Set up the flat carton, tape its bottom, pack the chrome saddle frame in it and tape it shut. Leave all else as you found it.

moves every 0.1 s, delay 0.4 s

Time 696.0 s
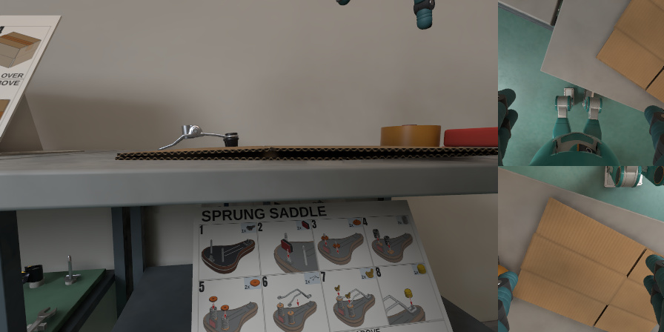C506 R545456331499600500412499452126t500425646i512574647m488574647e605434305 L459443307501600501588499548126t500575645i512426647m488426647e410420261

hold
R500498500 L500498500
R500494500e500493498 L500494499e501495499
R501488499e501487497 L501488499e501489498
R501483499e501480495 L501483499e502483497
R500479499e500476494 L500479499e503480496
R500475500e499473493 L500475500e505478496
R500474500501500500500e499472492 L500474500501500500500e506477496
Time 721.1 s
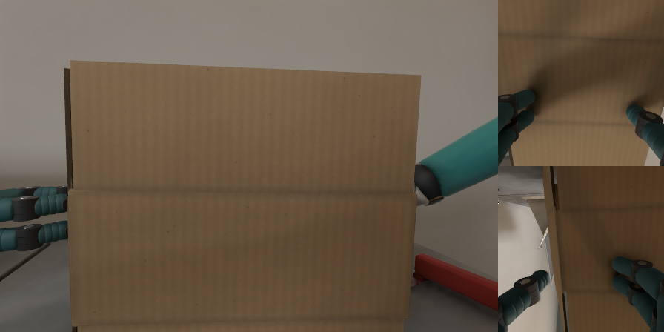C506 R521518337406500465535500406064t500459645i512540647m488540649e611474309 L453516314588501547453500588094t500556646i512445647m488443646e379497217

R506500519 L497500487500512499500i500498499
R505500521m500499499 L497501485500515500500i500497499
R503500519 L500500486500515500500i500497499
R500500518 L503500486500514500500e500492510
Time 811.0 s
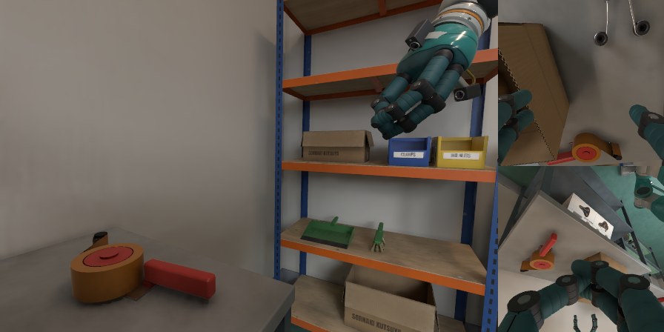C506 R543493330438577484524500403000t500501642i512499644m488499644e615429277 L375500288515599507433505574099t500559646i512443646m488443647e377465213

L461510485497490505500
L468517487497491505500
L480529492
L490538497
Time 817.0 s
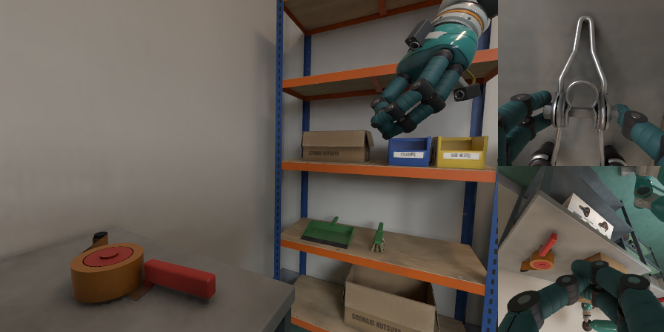C506 R543493330438577484524500403000t500501642i512499644m488499644e616429277 L342550275500600500415500552060t500540645i512462646m488465646e375483208

L503456499
L508457499
L515459499
L523460498
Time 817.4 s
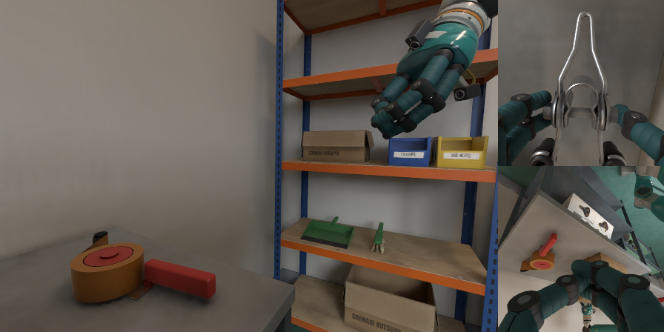C506 R543493330438577484524500403000t500501642i512499644m488499644e616429277 L342540275500600500415500553060t500540645i512462646m488465646e375480208

L527459497500500500500
L529458497
L530458497
L531460497e502481496
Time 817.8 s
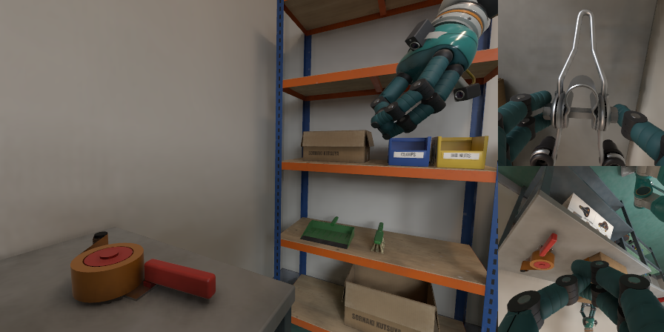C506 R543493330438577484524500403000t500501642i512499644m488499644e616429277 L347522274500600500415500552060t500540645i512462646m488465646e374472205

L533465497
L537475497e502485496
L543486496e501489495
L547494496e501492496
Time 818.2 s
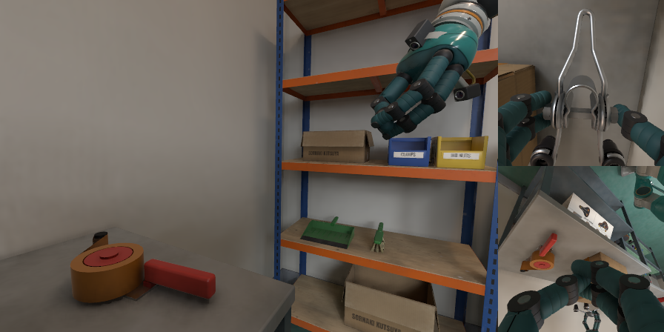C506 R543493330438577484524500403000t500501642i512499644m488499644e616429277 L359504273500600500415500553059t500540645i512462646m488465646e374465202

L549498495500501500500
L550499496
L551501496
L550500496
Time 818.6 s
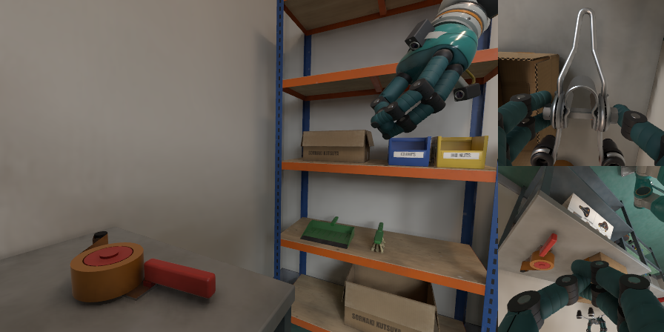C506 R543493330438577484524500403000t500501642i512499644m488499644e615428277 L377495272499600500415500553059t500540645i512462646m488465646e375458200

L550500496
L550500496
L546499496t500468490m500531491
L528499497t500481493i500519495m500523493
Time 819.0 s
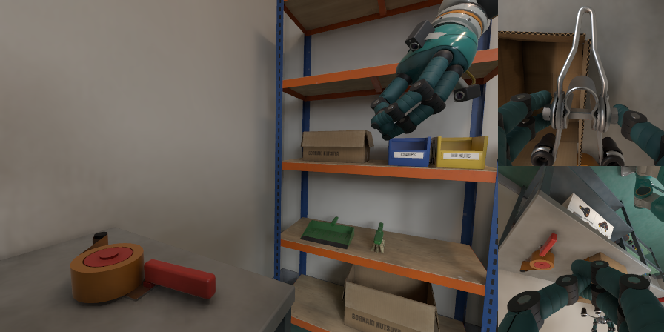C506 R543493330438577484524500403000t500501642i512499644m488499644e616429277 L399495270499600500415499553059t500540645i512462646m488464646e375457201

L510499499t500488497i500514497m500518495
Lt500490498i500512498m500515497
L499501501t500491498i500510497m500512497
Lt500489496i500511496m500513496
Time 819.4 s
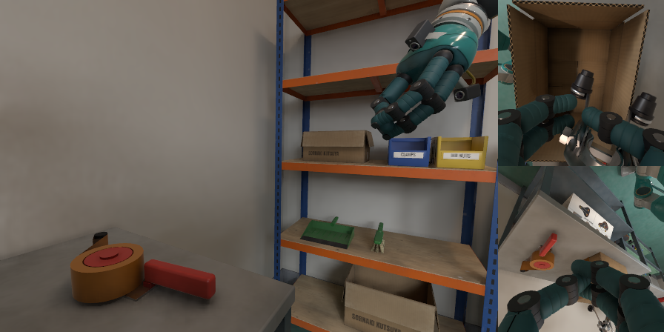C506 R543493330438577484524500403000t500501642i512499644m488499644e616429277 L417495269499600500415499553005t500509636i512488640m488486641e377457209

L500501500t500487494i500513495m500514494
Lt500508508i500494506m500495505
Lt500508508i500495506m500496505
Lt500506506i500498504m500498504
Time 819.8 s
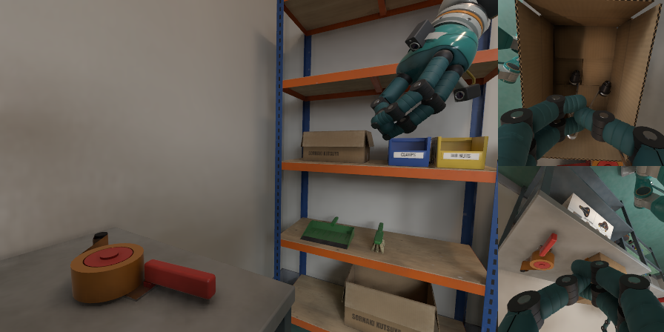C506 R543493330438577484524500403000t500501642i512499644m488499644e616429277 L420495269500600500415500553000t500502637i512497641m488498641e377456210

Lt500500502i500502501m500501501
Lt500496498i500504498m500504498
Lt500483491i500514493m500514493
Lt500474484i500521488m500522488
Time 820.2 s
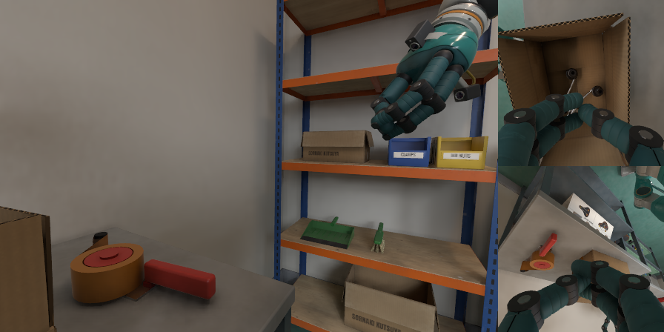C506 R543493330438577484524500403000t500501642i512499644m488499644e616429277 L420495268500600500415500553000t500508644i512493646m488495646e377457210

Lt500473481i500522487m500523486
Lt500475483m500521487
hold
hold
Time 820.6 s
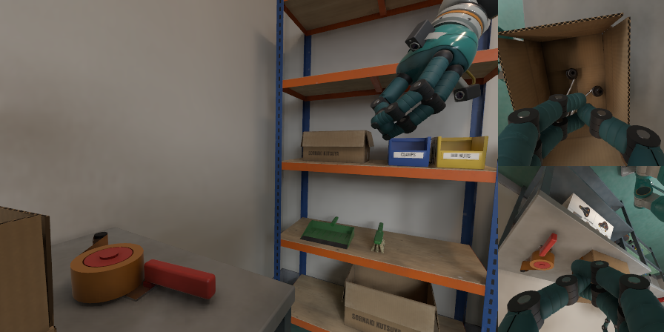C506 R543493330438577484524500403000t500501642i512499644m488499644e616429277 L420495268500600500415500553000t500504643i512498645m488498645e377457210

hold
hold
hold
hold
hold
hold
hold
Li500518489
Lm500518489
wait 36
Lt500480486i500517490
Lt500496496i500501498m500501498
Lt500531507i500468506m500467506
Lt500550506i500451505m500450505
Lt500553504i500447502m500446502
Lt500536498m500464497
Li500482497m500482497
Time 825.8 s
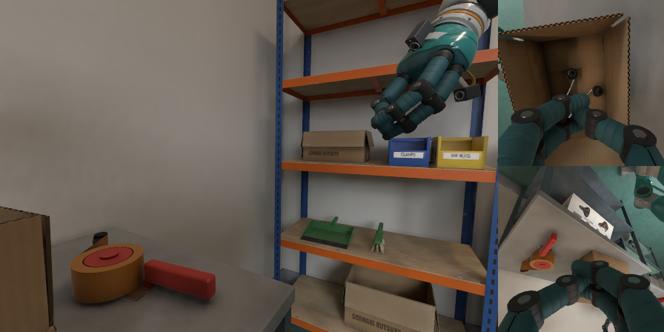C506 R543493330438577484524500403000t500501642i512499644m488499644e616429277 L420495268500600500415500553000t500500641i512500644m488501644e377457210

hold
hold
hold
hold
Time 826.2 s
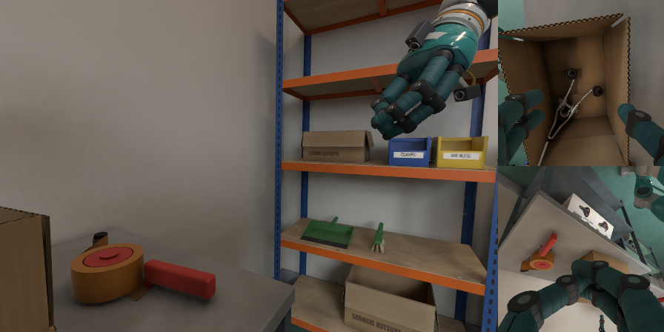C506 R543493330438577484524500403000t500501642i512499644m488499644e616429277 L420495268500600500415500553085t500552647i512449648m488449648e377457210

hold
hold
hold
hold
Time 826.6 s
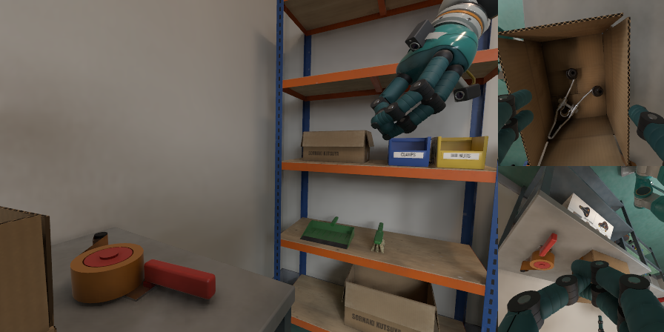C506 R543493330438577484524500403000t500501642i512499644m488499644e616429277 L420495268500600500415500553099t500559645i512442647m488442647e377457210

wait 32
L504505505501507498500t500493500i500508500m500508500
L508510509503514497500i500510500m500510500
L510512511503516496500i500504500m500504500e500506505
L510511511503516496500t500498500i500504500m500504500
L510511511504516496500
L510512511504516496500t500499500
L511513511503516496500t500497500
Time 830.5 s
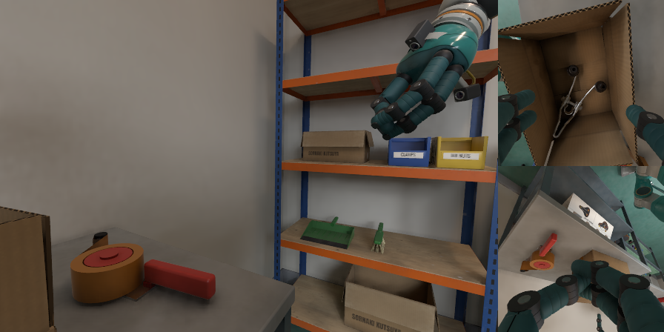C506 R543493330438577484524500403000t500501642i512499644m488499644e616429277 L422497270502600502421501562089t500554645i512448647m488448647e377458211

L511514511503516496500t500494501i500505500m500505500
L509517510504513495500t500498500i500501500m500501500
L507521509504510495500t500494500i500505500m500505500
L506527508503505495500t500501500i500498500m500498500
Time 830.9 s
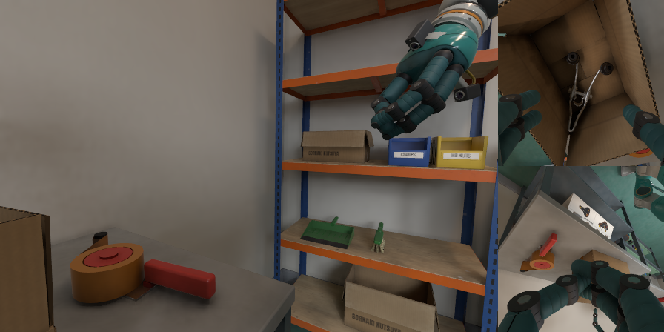C506 R543493330438577484524500403000t500501642i512499644m488499644e616429277 L426502275508600505436501577084t500552645i512451647m488451647e377462213

L506532508503501494500i500498500
L505535508503500494500
L505536508503500494500
L506536509503500494500
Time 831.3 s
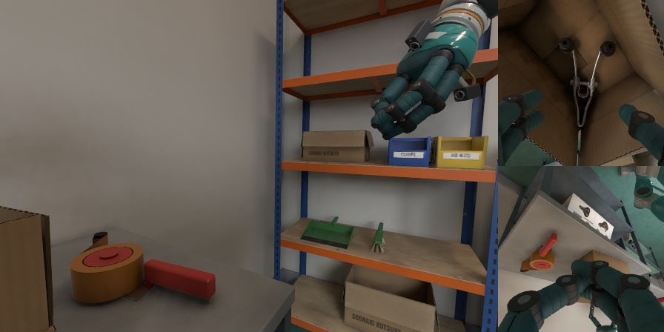C506 R543493330438577484524500403000t500501642i512499644m488499644e615429277 L430510280517598508456500590077t500548646i512454647m488454647e377468216

L505533508503500494500
L503521505
hold
hold
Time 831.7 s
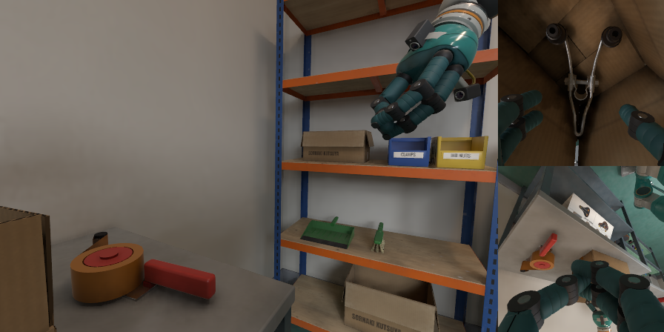C506 R543493330438577484524500403000t500501642i512499644m488499644e616429277 L433525284525596512457500590079t500549646i512452647m488452647e376477215

hold
hold
hold
hold
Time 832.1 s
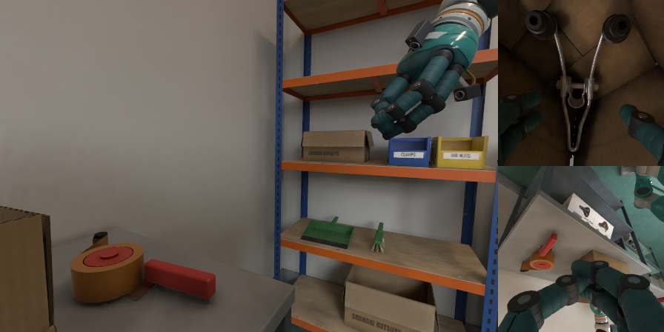C506 R543493330438577484524500403000t500501642i512499644m488499644e616429277 L434534286530594514457500590080t500549646i512452647m488452647e377483214

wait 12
L504512501
L508525502
L510530502500501499500
L509527503e503512505
L508524503
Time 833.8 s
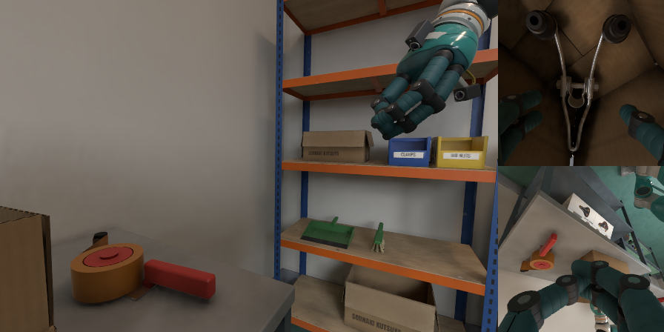C506 R543493330438577484524500403000t500501642i512499644m488499644e616429277 L434534286530594514457500590080t500549646i512452647m488452647e377483214

L507520502
L505517502
L505514502
L503508501
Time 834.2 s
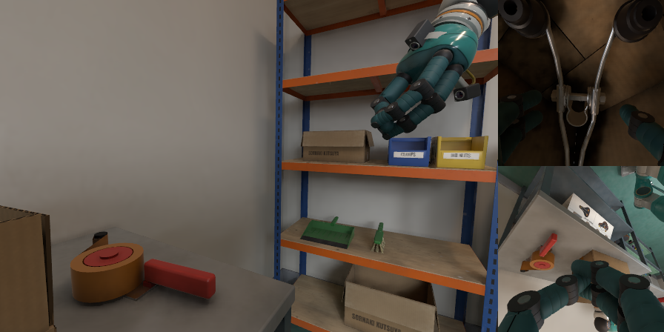C506 R543493330438577484524500403000t500501642i512499644m488499644e615429277 L438546287531594514458501591080t500549646i512452647m488452647e378489216

hold
L500500500
Lt500496500i500504500m500504500
Lt500495500i500505500m500505500
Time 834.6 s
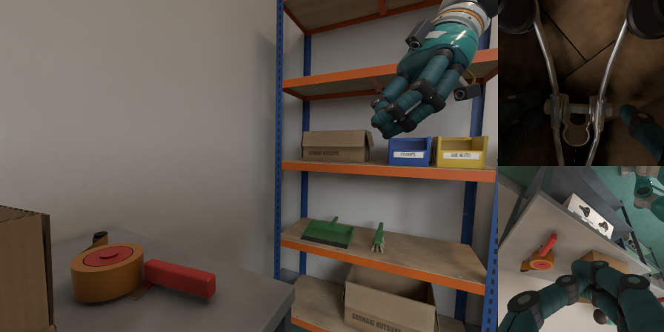C506 R543493330438577484524500403000t500501642i512499644m488499644e615429277 L441553288531594514458501591080t500549646i512452647m488452647e380493218

hold
Li500505500m500505500
Lt500498500i500505500m500505500
Lt500497500i500505500m500505500
Lt500496500i500505500m500499500
Lt500496500i500499500
Lt500495500i500499500
